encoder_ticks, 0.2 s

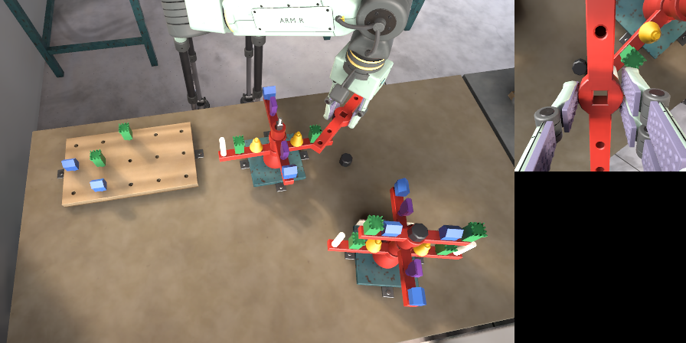R joints 18 117 -78 73 114 -108 -73, 727 220 203, 1 1 -100, -71 -70 -1, 37. Torso joints 584. Camera 1126 -23 776, -45 8 -89, 13 99 2
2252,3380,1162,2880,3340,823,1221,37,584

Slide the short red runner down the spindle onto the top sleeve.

2359,3406,1182,2938,3385,824,1403,1,584
